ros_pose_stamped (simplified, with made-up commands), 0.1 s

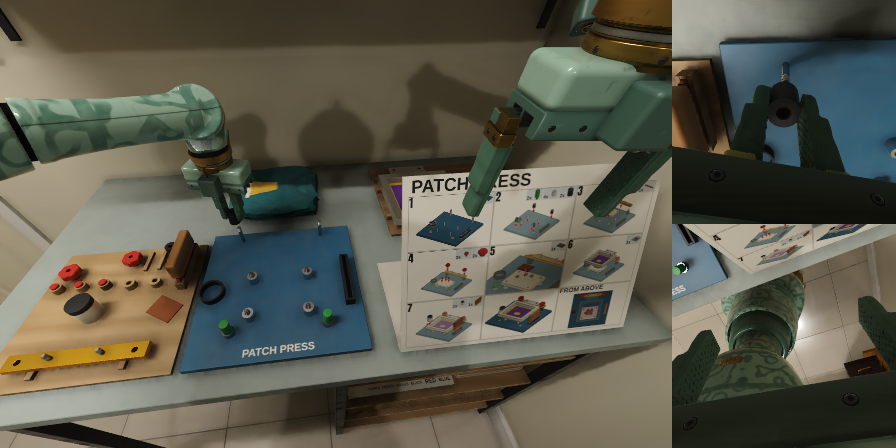R 374 -187 325, 0 -1 -100, 1 -100 1, 110. L 588 228 105, -1 1 -100, -12 -99 0, 23. Base. Camera 175 2 489, 71 1 -71, 2 -100 0
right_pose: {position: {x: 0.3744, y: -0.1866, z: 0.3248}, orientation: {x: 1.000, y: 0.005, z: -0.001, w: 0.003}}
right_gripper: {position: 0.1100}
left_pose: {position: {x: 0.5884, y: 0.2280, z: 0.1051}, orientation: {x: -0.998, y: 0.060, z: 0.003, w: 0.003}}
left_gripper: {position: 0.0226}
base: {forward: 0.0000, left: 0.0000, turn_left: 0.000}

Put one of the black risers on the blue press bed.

right_pose: {position: {x: 0.3743, y: -0.1864, z: 0.3248}, orientation: {x: 1.000, y: 0.005, z: -0.001, w: 0.003}}
left_pose: {position: {x: 0.5889, y: 0.2274, z: 0.1000}, orientation: {x: -0.998, y: 0.059, z: 0.003, w: 0.003}}
left_gripper: {position: 0.0167}
base: {forward: 0.0000, left: -0.0001, turn_left: 0.000}
